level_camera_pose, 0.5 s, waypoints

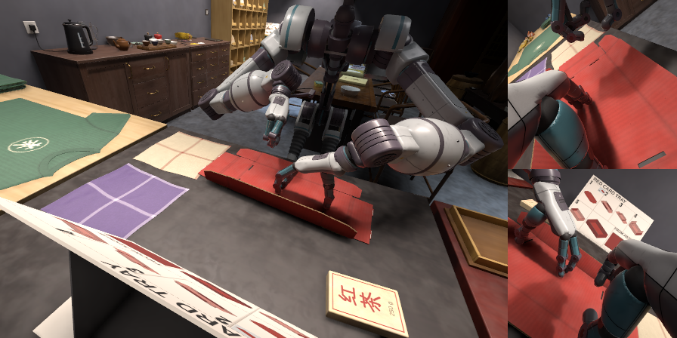R 97 360 673, -8 97 -24, -31 -25 -92, 25, tips 24 26 136, 25 88 134, 8 54 91. L 188 430 519, -4 100 -1, 89 3 -45, 119, tips 22 13 150, 30 -128 154, 6 -130 155. Base. Camera 1271, 5 56 83, 100 -10 0
R524590418492597476469475408025t500500500i500500500m500500500 L547608380496600499589503455119t500500500i500500500m500500500 B500500500

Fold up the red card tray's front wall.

R528598425490595471469469410027t501499497i499504501m500500502 L547612379499600499590500456108t503496501i500499500m499509501
